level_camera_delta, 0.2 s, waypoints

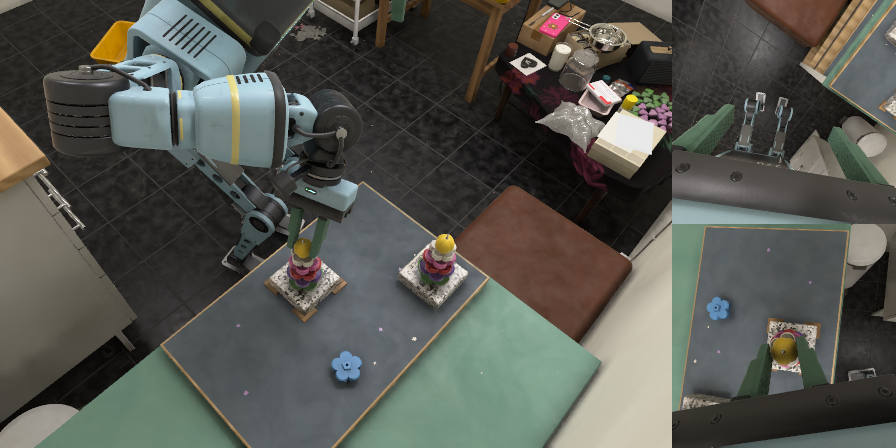R -34 683 424, -20 89 -41, -90 0 43, 29. L 139 490 807, 0 100 0, -42 0 -91, 110. Base. Camera 835, 2 83 56, 100 -2 0

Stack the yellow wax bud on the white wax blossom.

R500504500500500500490 L500500500 B500500500
